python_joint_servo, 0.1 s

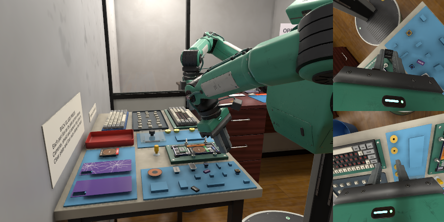R joints 132 51 -123 124 -68 78 -118, 459 -235 118, 0 0 -100, -2 100 0, 36. L joints 116 28 -117 112 132 -77 14, 420 89 64, -42 -1 -91, 73 59 -34, 20. Torso joints 464. Base. Camera 692 735 377, -12 -95 -27, -99 13 -1
right.servo_j([2.308, 0.894, -2.139, 2.161, -1.181, 1.367, -2.064])
right.gripper.move(0.036)
left.servo_j([2.032, 0.495, -2.034, 1.961, 2.303, -1.349, 0.253])
left.gripper.move(0.020)
torso.move(0.464)
base.move(0.000, 0.000, 0.000)

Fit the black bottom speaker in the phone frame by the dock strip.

right.servo_j([2.307, 0.894, -2.140, 2.161, -1.182, 1.366, -2.064])
left.servo_j([1.981, 0.487, -1.950, 1.967, 2.223, -1.344, -0.025])
left.gripper.move(0.018)
